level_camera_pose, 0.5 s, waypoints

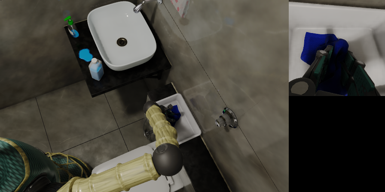R 241 1421 470, 58 81 4, 7 0 -100, 30. Camera 2108, 5 92 40, 100 -6 0
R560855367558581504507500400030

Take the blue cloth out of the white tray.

R559833368565576509513501401013
